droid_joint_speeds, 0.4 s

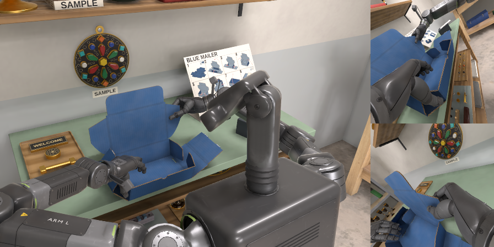R joints 77 40 -52 71 119 -51 21, 650 -118 961, -20 91 -36, 98 22 1, 0, tips 16 40 124, 21 53 126, 2 50 125, -12 48 121, -28 49 109. L joints 122 58 -122 120 93 -15 -2, 482 106 863, 19 -30 -94, -47 81 -35, 82, tips 15 2 124, 21 -95 125, 4 -95 125, -13 -96 121, -27 -95 107. Torso joints 173. Base. Camera -300 414 1569, 73 -46 -51, -52 -86 4

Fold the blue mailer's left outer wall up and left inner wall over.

[0.03, 0.02, -0.05, 0.01, 0.04, 0.02, -0.01, 1.00, 0.000, 0.000, 0.000, 0.000, 0.000, 0.000, 0.000, 0.003, 0.001, 0.001, 0.002, 0.001, 0.000, 0.000, 0.000, 0.03, 0.00, -0.02, -0.02, 0.22, 0.00, -0.23, 0.14, 0.000, 0.000, 0.000, 0.000, 0.000, 0.000, 0.000, 0.000, 0.000, 0.000, 0.000, 0.000, 0.000, 0.000, 0.000, -0.002, 0.000, 0.000, 0.000]
